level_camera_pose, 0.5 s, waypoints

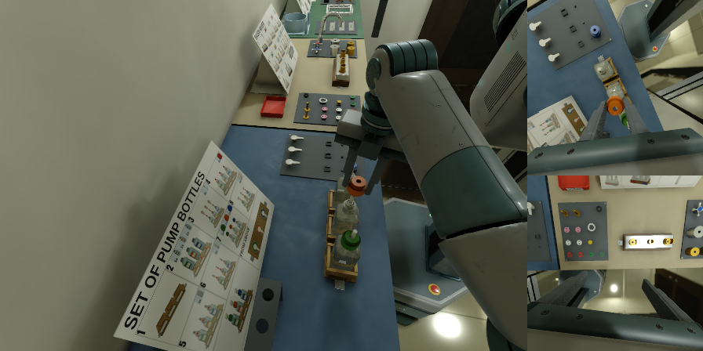R 412 386 1045, 0 100 0, 36 0 93, 128. L 177 439 331, 0 100 0, 87 0 -49, 39. Base. Camera 662, -5 77 64, 100 7 0
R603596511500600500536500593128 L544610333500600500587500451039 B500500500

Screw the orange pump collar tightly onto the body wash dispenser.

L544617333500600500587500451000
